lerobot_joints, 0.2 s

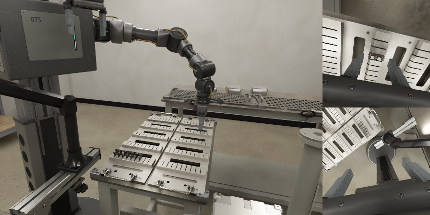R joints 138 1 -87 114 -68 44 -147, 316 20 501, 0 0 -100, 0 -100 0, 110. L joints 85 49 -124 72 -54 8 -43, 529 502 64, 0 0 -100, 36 -93 0, 54. Torso joints 825. Base. Camera 964 -421 479, -57 76 -31, 79 61 2
{"right_j1.pos": 138.4, "right_j2.pos": 1.0, "right_j3.pos": -87.4, "right_j4.pos": 114.1, "right_j5.pos": -68.2, "right_j6.pos": 44.4, "right_j7.pos": -146.6, "right_grip.pos": 100, "left_j1.pos": 85.3, "left_j2.pos": 49.2, "left_j3.pos": -123.5, "left_j4.pos": 71.9, "left_j5.pos": -53.6, "left_j6.pos": 7.7, "left_j7.pos": -42.9, "left_grip.pos": 49, "t1.pos": 825.3, "forward.pos": 0.0, "left.pos": 0.0, "turn_left.pos": 0.0}

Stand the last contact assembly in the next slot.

{"right_j1.pos": 138.4, "right_j2.pos": 1.0, "right_j3.pos": -87.4, "right_j4.pos": 114.1, "right_j5.pos": -68.2, "right_j6.pos": 44.4, "right_j7.pos": -146.6, "right_grip.pos": 100, "left_j1.pos": 83.2, "left_j2.pos": 48.3, "left_j3.pos": -123.4, "left_j4.pos": 69.9, "left_j5.pos": -52.0, "left_j6.pos": 7.8, "left_j7.pos": -43.3, "left_grip.pos": 49, "t1.pos": 825.3, "forward.pos": 0.0, "left.pos": 0.0, "turn_left.pos": 0.0}
